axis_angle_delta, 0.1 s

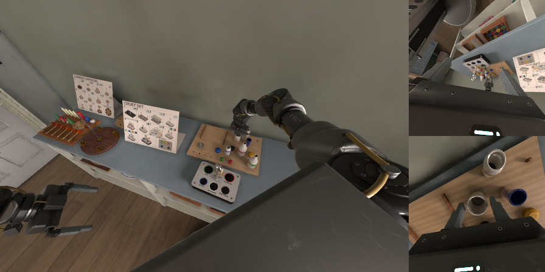R 584 -536 72, 11 -19 -98, -86 -51 0, 57. L 389 249 319, -7 -57 -82, 99 -13 0, 110. Base. Camera 120 -35 815, 58 -29 -76, -45 -89 0

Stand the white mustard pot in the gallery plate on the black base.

right position: 0.0 0.0 -0.2; rotation: -0.78 -0.57 -0.27 0.1
left position: 0.0 0.0 0.0; rotation: -0.37 -0.02 -0.93 0.1
base: 0.0 0.0 0.0
